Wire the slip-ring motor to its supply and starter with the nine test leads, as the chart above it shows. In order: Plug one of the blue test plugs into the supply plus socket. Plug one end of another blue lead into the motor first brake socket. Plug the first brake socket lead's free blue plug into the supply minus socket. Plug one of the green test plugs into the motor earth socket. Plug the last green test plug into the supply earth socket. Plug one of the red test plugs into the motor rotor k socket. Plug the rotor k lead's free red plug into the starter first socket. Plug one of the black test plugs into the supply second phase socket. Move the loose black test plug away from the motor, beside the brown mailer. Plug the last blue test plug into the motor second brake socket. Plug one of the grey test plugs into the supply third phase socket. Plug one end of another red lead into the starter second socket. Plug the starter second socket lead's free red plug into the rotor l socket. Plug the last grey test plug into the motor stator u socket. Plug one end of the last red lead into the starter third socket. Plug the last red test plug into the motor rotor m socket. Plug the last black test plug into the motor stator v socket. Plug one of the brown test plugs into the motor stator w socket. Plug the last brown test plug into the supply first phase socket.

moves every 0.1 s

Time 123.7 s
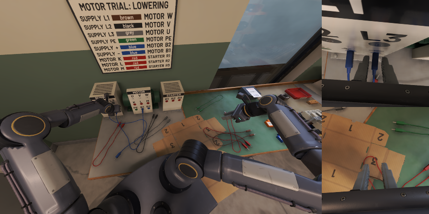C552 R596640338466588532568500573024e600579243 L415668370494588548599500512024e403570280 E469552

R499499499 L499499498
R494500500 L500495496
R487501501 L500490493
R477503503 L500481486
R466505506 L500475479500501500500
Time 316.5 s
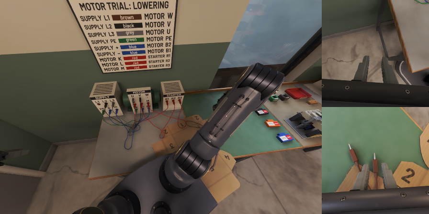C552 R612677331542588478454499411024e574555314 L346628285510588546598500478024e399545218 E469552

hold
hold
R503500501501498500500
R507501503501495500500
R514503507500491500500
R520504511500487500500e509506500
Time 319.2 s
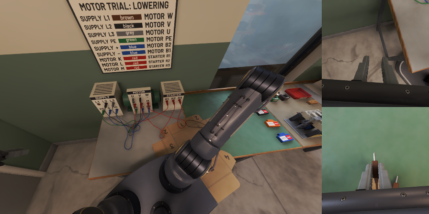C552 R626679339549587495489500401011e577557314 L346628285510588546598500478024e399545218 E469552

R494450501500493497500
R485453503500489498500
R477457505500486498500
R470466507500484499500
R467476508499483500500
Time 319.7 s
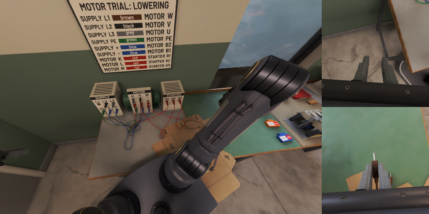C552 R615654342552585508514501401011e564542299 L346628285510588546598500478024e399545218 E469552

R465480509499482501500 L501499499
R464481509500481501500
R464481509500482501500
R464480509500482501500
R465481509500482502500
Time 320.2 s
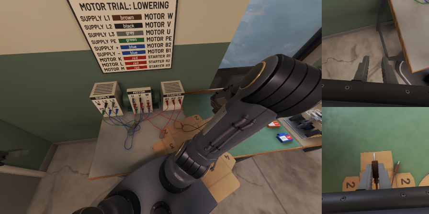C552 R598645347547586522543500410011e554535286 L346628285510588546598500478024e399545218 E469552

R465481509500482502500
R468483507499484501500
R474486505499487500500e489497484
R483491504500491501500
R490495502500494501500
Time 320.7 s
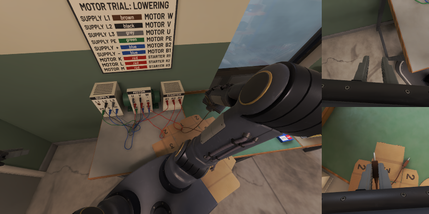C552 R582637351538587533566500425011e548533276 L346628285510588546598500478024e399545218 E469552

R496498501
R499499500
R500499500
hold
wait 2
R497499499500498500500
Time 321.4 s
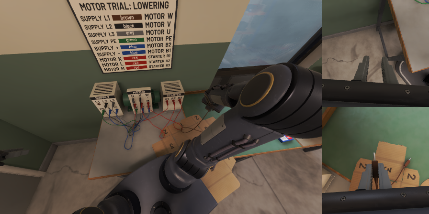C552 R581636352537587534567500426011e547533275 L346628285510588546598500478024e399545218 E469552

R491498500500495500500
R482496500500491500500
R473494501500488501500
R465493501500485501500
R461493501499482501500
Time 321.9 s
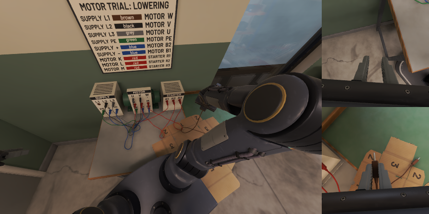C552 R569634352530587539579500439011e546533270 L346628285510588546598500478024e399545218 E469552

R459492501499481501500
R459492501499481501500
R458492501499481500500
R457493501499481500500
R453494501499481501500
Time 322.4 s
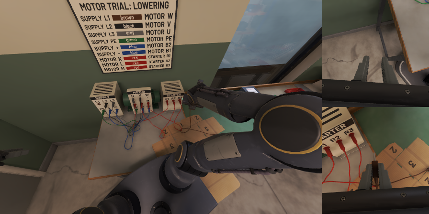C552 R544629353513588546596499473011e549534263 L346628285510588546598500478024e399545218 E469552

R450495501499482501500
R446496502500483501500
R445498502500485501500
R445500502500488501500
R446502503500490500500
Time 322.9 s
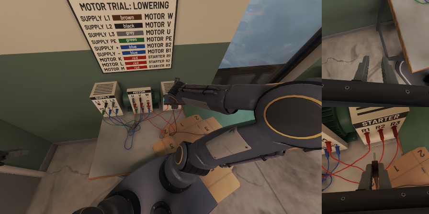C552 R515628355500588547600500500011e554534272 L346628285510588546598500478024e399545218 E469552

R445505503500492500500
R446506503500494501500
R447507503500495501500
R448508505500496501500
R454513511501496501500
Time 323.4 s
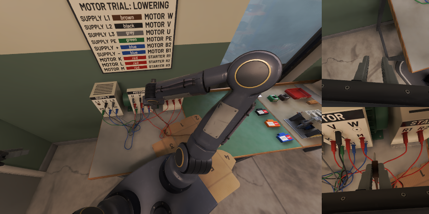C552 R486632357495588547599500510011e554540304 L346628285510588546598500478024e399545218 E469552

R463519517501497500500
R478522524
R490520527
R498511522
R501504514
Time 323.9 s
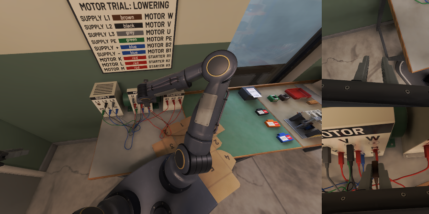C552 R477642369494588547599500512011e546550325 L346628285510588546598500478024e399544217 E469552

R501500507
R501499503e503504504
Re503503503
hold
hold
hold
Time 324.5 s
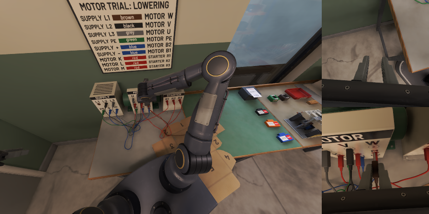C552 R477641371494588547599500512011e547551326 L346628285510588546598500478024e399544217 E469552

R500499502
R500499506501500501500
R500499509
R500499509
R500499511
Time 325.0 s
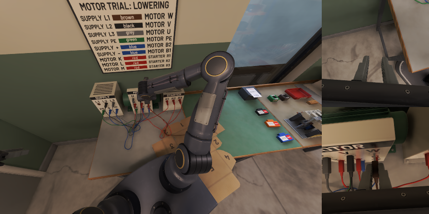C552 R477641375494588548599500512011e547552327 L346628285510588546598500478024e399544217 E469552

R499500512
R499499514
R499499516
R499500517
R499500517
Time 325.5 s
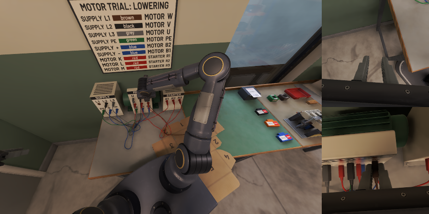C552 R476641379494589546599500512011e546554331 L346627286510588546598500478024e399545219 E469552

R499500517
R499500516
R500500512
R500500507
R501500503
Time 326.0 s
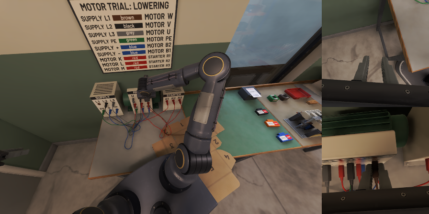C552 R476641379494588547599500512011e546554330 L346628286510588546598500478024e399545218 E469552

R501500499
R501499498
hold
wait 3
R501499498500500500513
hold
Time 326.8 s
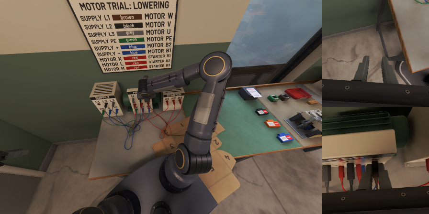C552 R477641378494587548599500512011e546553328 L346628285510588546598500478024e399544217 E469552

hold
hold
R501499499
hold
R501497498
R502493495
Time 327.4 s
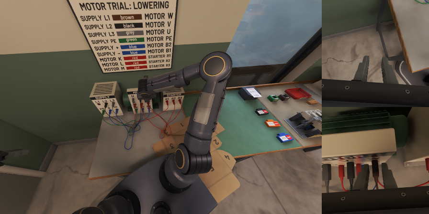C552 R477641377494588548599500512024e546553328 L346628285510588546598500478024e399544217 E469552

R504485489
R507477483500501500500
R517477480500506500500
R532486481500513500500
R543496484500517500500
